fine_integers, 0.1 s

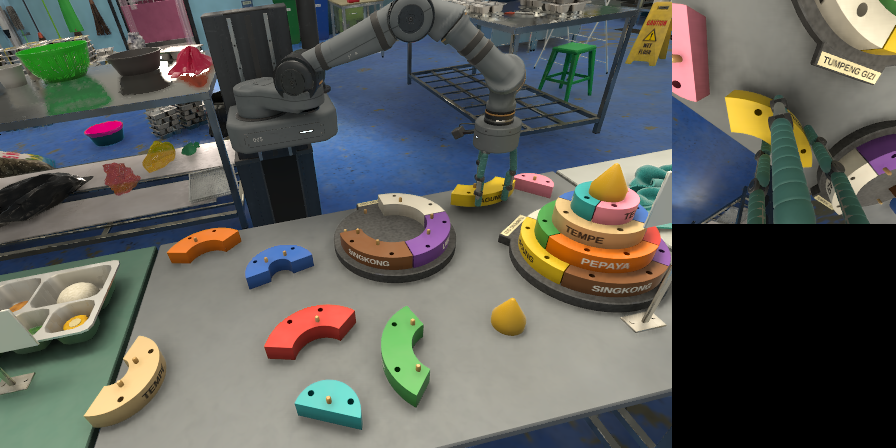R 360 534 40, -1 0 -100, 100 4 -1, 67. Base. Camera 1134 49 582, -81 9 -57, 18 98 -10
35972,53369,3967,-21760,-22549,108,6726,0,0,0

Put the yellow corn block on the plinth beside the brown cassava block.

35954,51122,6667,-23992,-20147,94,5825,0,20,1
